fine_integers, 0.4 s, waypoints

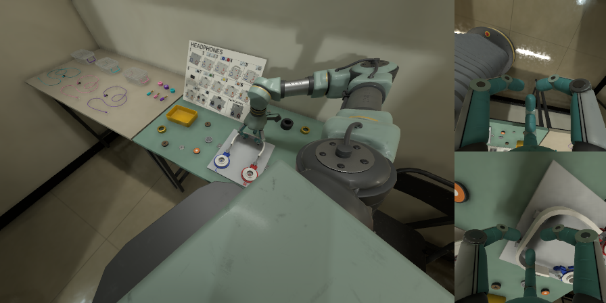R 344 -436 36, 0 0 -100, -34 94 0, 35, tips 0 -26 133, 22 13 133, -22 13 133. L 314 369 199, 0 0 -100, 42 91 0, 22, tips 0 19 133, 17 -10 132, -17 -9 133. Base. Head -41 55. Camera 78 -48 582, 42 -37 -82, -66 -75 0
34363,-43603,3650,5385,-30904,17,3547,0,-2583,13269,2245,1286,13285,-2203,1285,13259,31442,36917,19927,-6835,-30649,6,2224,0,1907,13262,1668,-953,13244,-1668,-926,13288,0,0,0,-7184,9672

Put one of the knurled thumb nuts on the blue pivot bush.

34272,-46375,10179,-2093,-31316,79,3531,0,-2658,13260,2195,1333,13262,-2188,1283,13204,31447,36955,19912,-6987,-30651,27,2236,0,1814,13266,1677,-958,13238,-1642,-912,13279,3,6,3,-7163,9672
